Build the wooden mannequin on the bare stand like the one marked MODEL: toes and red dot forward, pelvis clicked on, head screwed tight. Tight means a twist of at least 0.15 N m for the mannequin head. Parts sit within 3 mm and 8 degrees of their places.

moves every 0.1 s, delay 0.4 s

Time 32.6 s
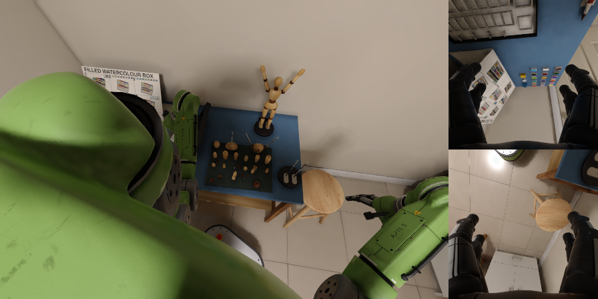C560 R614656274500600500486500599126t518426647i518574647m482574647r482426647e559616224 L433667372446583516471499404124t518570646i518430646m482430647r482570647e468634288 E537560

B501498572
B501498565
B501499554
B500499539
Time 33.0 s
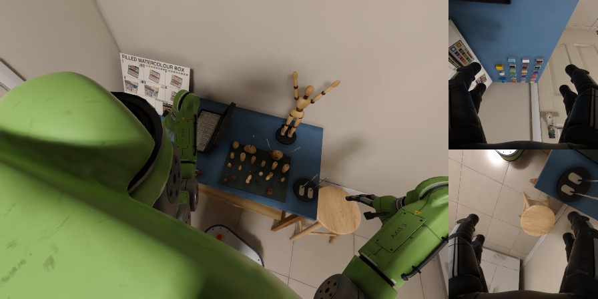C560 R614656274500600500486500599126t518426647i518574647m482574647r482426647e559616223 L433668372446583516471499404124t518570646i518430646m482430647r482570647e469634288 E537560

B500499523
hold
hold
hold
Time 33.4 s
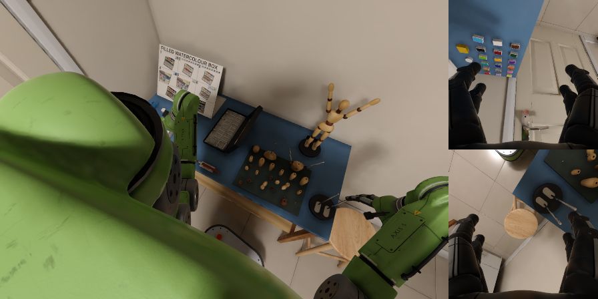C560 R614656274500600499486501599126t518426647i518574647m482574647r482426647e559615224 L433668372446583516471500404124t518570646i518430646m482430647r482570647e468634288 E537560

hold
hold
E499500
E485501
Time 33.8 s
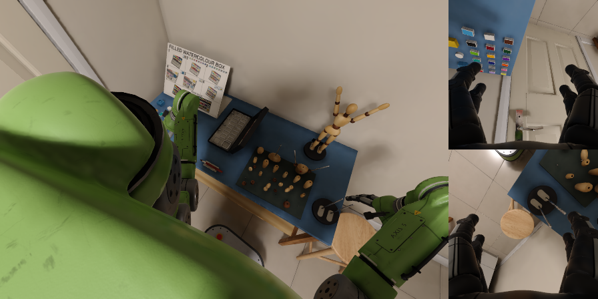C560 R614656274500600499486501599126t518426647i518574647m482574647r482426647e559616225 L433668372446583516471500404124t518570646i518430646m482430647r482570647e467634287 E537560

E457502
E422504
E391505
E372506
E369506
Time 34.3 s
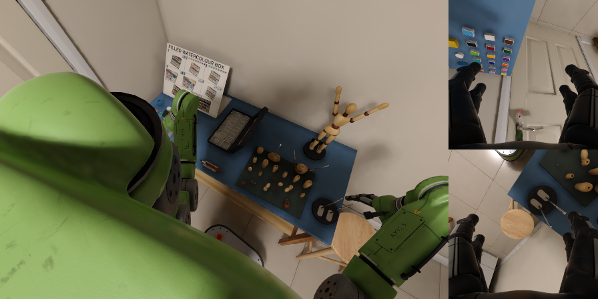C560 R614656275500600500485500599126t518426647i518574647m482574647r482426647e560616225 L432668371446583515472499404124t518570646i518430646m482430647r482570647e467634287 E537560

E383505
E413504
hold
hold
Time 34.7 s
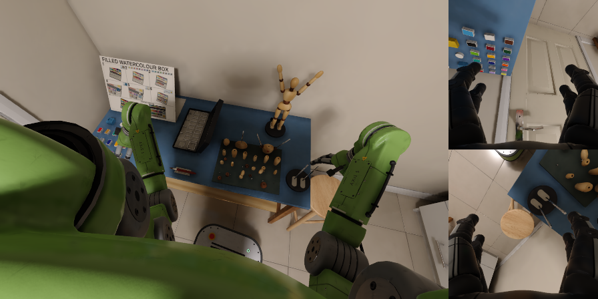C561 R590656314500600500449500586126t518426647i518574647m482574647r482426647e558615248 L385667337444583494510499400124t518570646i518430646m482430647r482570647e449634271 E515561

hold
hold
hold
hold
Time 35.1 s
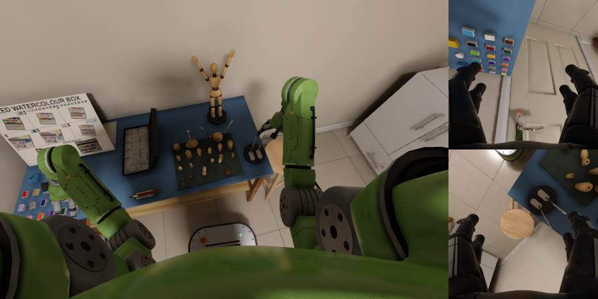C562 R549656345500600500419500558126t518426647i518574647m482574647r482426647e547615271 L353667282451583472549499413124t518570646i518430646m482430647r482570647e438634248 E491562

hold
R488500496t500504500i500496500m500496500r500504500
R473501493500497500500t500510500i500490500m500490500r500510500
R456504491498485501500t500512500i500488500m500488500r500512500
R444508491497473501500t500510500i500489500m500489500r500511500
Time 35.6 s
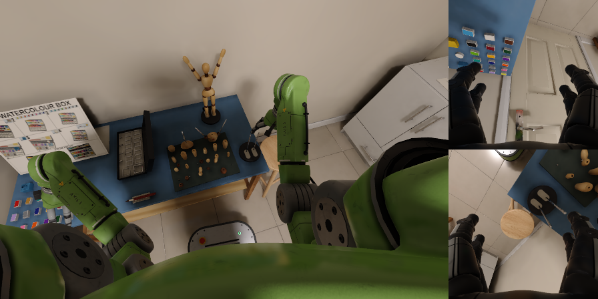C563 R546656346500600500417500556126t518426647i518574647m482574647r482426647e546615272 L352667278452583471552499414124t518570646i518430646m482430647r482570647e437634246 E490562

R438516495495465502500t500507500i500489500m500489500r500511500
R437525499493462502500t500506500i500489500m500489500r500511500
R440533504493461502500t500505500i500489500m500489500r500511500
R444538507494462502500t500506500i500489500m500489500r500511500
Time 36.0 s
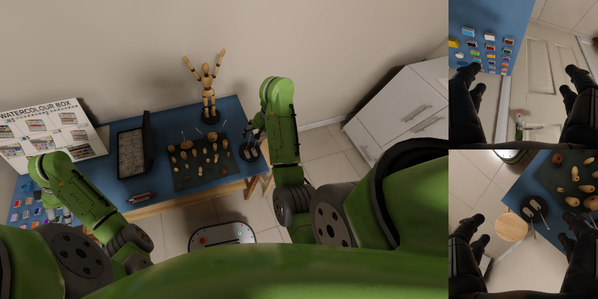C563 R533657344500600498410501544110t518437647i518563647m482563647r482437647e544615271 L352667278452583471552500414124t518570646i518430646m482430647r482570647e437634247 E490562

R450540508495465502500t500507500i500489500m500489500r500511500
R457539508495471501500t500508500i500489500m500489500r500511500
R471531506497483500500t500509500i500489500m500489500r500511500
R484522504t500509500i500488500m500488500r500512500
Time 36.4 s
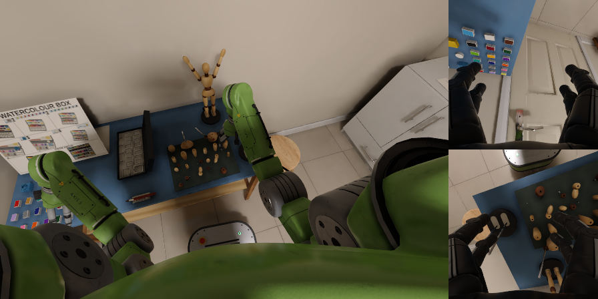C563 R508668344503599489400502492090t518445647i518550647m482550647r482450647e537616279 L352667278452583471552499414124t518570646i518430646m482430647r482570647e437634246 E490562

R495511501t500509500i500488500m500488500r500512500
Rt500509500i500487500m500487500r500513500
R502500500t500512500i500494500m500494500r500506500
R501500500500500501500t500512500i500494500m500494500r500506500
